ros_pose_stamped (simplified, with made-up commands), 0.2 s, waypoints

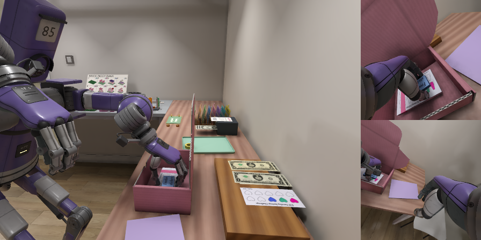R 556 -225 1000, 0 0 -100, 100 0 0, 30, tips 15 25 124, 21 69 125, 4 69 125, -12 70 122. L 662 18 821, 0 0 -100, -97 -26 0, 45, tips 16 -17 125, 21 -77 125, 4 -76 125, -13 -77 122. Base. Camera 876 -445 1170, -33 90 -29, 94 35 0
right_pose: {position: {x: 0.5562, y: -0.2254, z: 1.0002}, orientation: {x: -0.707, y: -0.707, z: 0.000, w: 0.000}}
right_gripper: {position: 0.0296}
right_thumb: {thumb_x: 0.0146, thumb_y: 0.0246, thumb_z: 0.1245}
right_index: {index_x: 0.0210, index_y: 0.0691, index_z: 0.1251}
right_middle: {middle_x: 0.0041, middle_y: 0.0694, middle_z: 0.1249}
right_ring: {ring_x: -0.0124, ring_y: 0.0702, ring_z: 0.1217}
left_pose: {position: {x: 0.6617, y: 0.0179, z: 0.8208}, orientation: {x: -0.792, y: 0.610, z: 0.001, w: 0.002}}
left_gripper: {position: 0.0449}
left_thumb: {thumb_x: 0.0156, thumb_y: -0.0168, thumb_z: 0.1246}
left_index: {index_x: 0.0212, index_y: -0.0774, index_z: 0.1254}
left_middle: {middle_x: 0.0036, middle_y: -0.0761, middle_z: 0.1253}
left_ring: {ring_x: -0.0128, ring_y: -0.0767, ring_z: 0.1218}
base: {forward: 0.0000, left: 0.0000, turn_left: 0.000}

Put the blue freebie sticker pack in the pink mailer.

right_pose: {position: {x: 0.5563, y: -0.2247, z: 0.9998}, orientation: {x: -0.707, y: -0.707, z: 0.000, w: 0.000}}
right_gripper: {position: 0.0298}
right_thumb: {thumb_x: 0.0147, thumb_y: 0.0243, thumb_z: 0.1245}
right_index: {index_x: 0.0210, index_y: 0.0693, index_z: 0.1256}
right_middle: {middle_x: 0.0041, middle_y: 0.0694, middle_z: 0.1254}
right_ring: {ring_x: -0.0124, ring_y: 0.0710, ring_z: 0.1217}
left_pose: {position: {x: 0.6617, y: 0.0179, z: 0.8308}, orientation: {x: -0.795, y: 0.607, z: -0.001, w: 0.002}}
left_gripper: {position: 0.0474}
left_thumb: {thumb_x: 0.0151, thumb_y: -0.0157, thumb_z: 0.1246}
left_index: {index_x: 0.0212, index_y: -0.0780, index_z: 0.1254}
left_middle: {middle_x: 0.0036, middle_y: -0.0758, middle_z: 0.1252}
left_ring: {ring_x: -0.0128, ring_y: -0.0774, ring_z: 0.1217}
base: {forward: -0.0001, left: 0.0002, turn_left: 0.000}
